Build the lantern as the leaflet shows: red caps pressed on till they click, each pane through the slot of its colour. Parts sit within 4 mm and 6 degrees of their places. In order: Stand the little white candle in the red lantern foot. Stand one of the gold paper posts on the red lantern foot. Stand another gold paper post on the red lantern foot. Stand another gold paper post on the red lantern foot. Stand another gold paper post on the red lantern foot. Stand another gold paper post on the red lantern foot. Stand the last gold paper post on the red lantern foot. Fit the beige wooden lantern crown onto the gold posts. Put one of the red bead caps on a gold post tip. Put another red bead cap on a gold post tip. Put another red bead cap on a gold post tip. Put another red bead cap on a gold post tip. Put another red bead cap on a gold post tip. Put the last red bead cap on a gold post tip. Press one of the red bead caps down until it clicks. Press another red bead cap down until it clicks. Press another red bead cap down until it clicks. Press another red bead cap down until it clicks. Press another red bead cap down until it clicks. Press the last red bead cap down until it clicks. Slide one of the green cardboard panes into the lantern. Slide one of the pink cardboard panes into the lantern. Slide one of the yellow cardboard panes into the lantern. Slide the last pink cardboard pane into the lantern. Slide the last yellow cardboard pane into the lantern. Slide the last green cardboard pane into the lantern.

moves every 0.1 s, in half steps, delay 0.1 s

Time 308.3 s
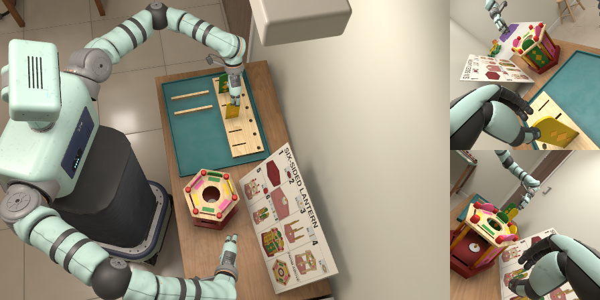C567 R510810303504595532528468591025t513521604i518558605m503559605e441742273 L514814434499600506477494597020t512477605i520444606m506445605e447771490

L498528501502500499500i500506500m500505500
L497516499t500493500i500507500m500506500
Lt500493500i500506500m500506500
L497496499t500494499i500507499m500506499
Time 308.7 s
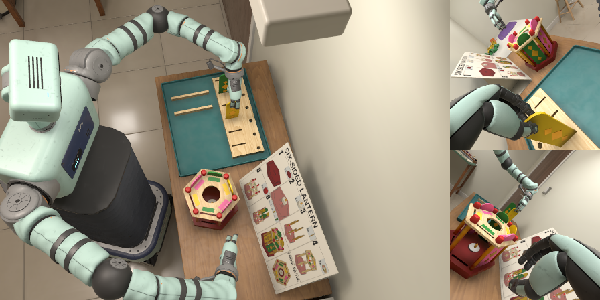C567 R510811303504595532528468591025t513521604i518558605m503559605e441742273 L514819434500600507477493597005t512468605i520452606m506451606e447774489

Lt500497499m500506499
Lt501493498i499503499m499502499
Lt501488496i499504498m499503498
Lt501487496
hold
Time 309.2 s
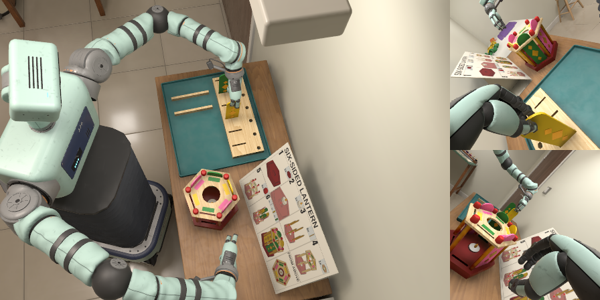C567 R510811303504595532528468591025t513521604i518558605m503559605e441742273 L514819434500600507477493597000t512467605i520454606m505454606e447774489

Li499505498m500504498
hold
L497494499
L496480498
L495464496
L486454490500504500500
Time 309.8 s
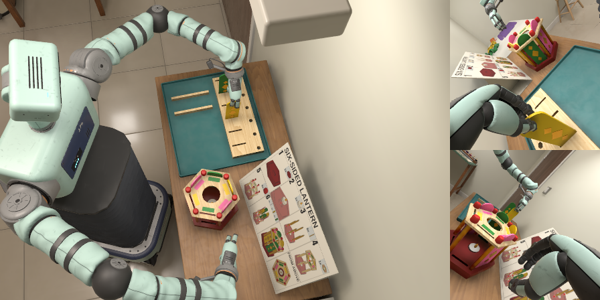C567 R510811303504595532528468591025t513521604i518558605m503559605e441742273 L514818434500600507477493597000t512466605i521454606m506453605e447773489

L475452483500508500500
L453450471498514501500
L432448458498520501500
L422450448498526501500
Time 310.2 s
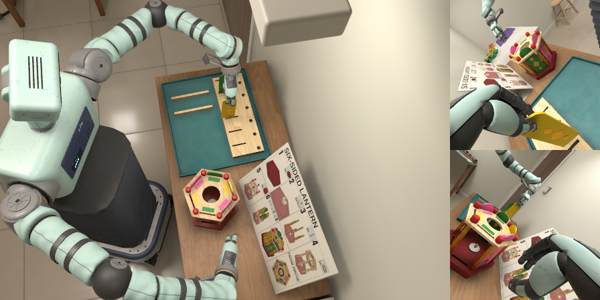C567 R510811303504595532528468591025t513521604i518558605m503559605e441742273 L509808430500600506483494598000t512466605i521454605m506453606e447768491

L419452445497530499500
L420454442496532500500
L422454438497536502500
L427456438497538502500
